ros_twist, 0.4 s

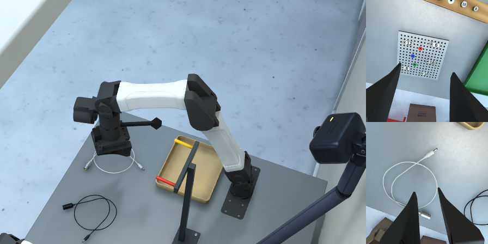R 411 -240 90, -2 -3 -100, -63 78 -1, 32. L 398 297 127, 0 -3 -100, -5 100 -3, 75. Camera -29 758 1529, 17 -62 -77, -93 -35 7

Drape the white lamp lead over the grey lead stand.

right_twist: {linear: {x: -0.009, y: 0.032, z: -0.051}, angular: {x: -0.02, y: 0.03, z: 0.25}}
right_gripper: {position: 0.029}
left_twist: {linear: {x: 0.000, y: 0.000, z: 0.000}, angular: {x: 0.00, y: 0.00, z: 0.00}}
left_gripper: {position: 0.075}
